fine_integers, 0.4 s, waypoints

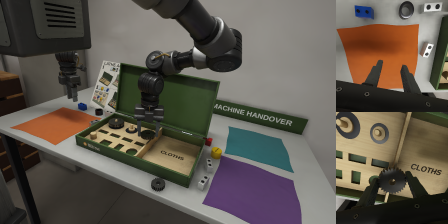R 342 -261 91, 0 0 -100, 29 -96 0, 60. L 454 172 131, 0 0 -100, -41 -91 0, 41. Base. Camera -266 -445 491, 89 16 -42, 22 -97 10
34229,-26101,9095,-31053,-4678,50,5952,45356,17208,13144,-30685,6602,4,4104,0,0,0

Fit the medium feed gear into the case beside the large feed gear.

42776,-16864,8556,-30295,-8190,-63,5161,45345,17216,13138,-30688,6603,1,4104,-2,-2,0
